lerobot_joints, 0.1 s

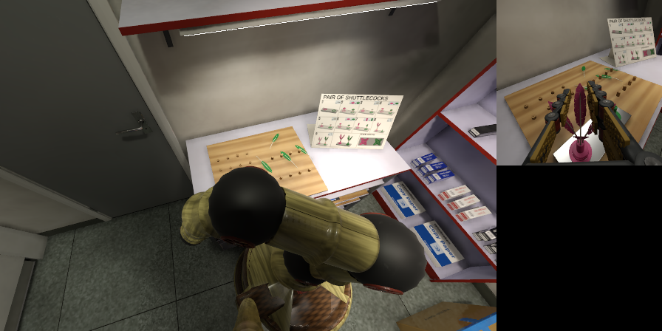R joints -56 -14 76 98 -71 78 -22, 402 91 180, 63 -71 -30, -74 -67 4, 29. Torso joints 241. Camera 38 171 897, 49 -19 -85, -35 -94 0
{"j1.pos": -55.7, "j2.pos": -14.0, "j3.pos": 75.5, "j4.pos": 98.0, "j5.pos": -70.7, "j6.pos": 78.2, "j7.pos": -22.1, "grip.pos": 22, "t1.pos": 241.2}

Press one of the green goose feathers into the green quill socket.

{"j1.pos": -55.1, "j2.pos": -17.0, "j3.pos": 72.6, "j4.pos": 100.6, "j5.pos": -69.8, "j6.pos": 79.3, "j7.pos": -24.6, "grip.pos": 24, "t1.pos": 241.2}
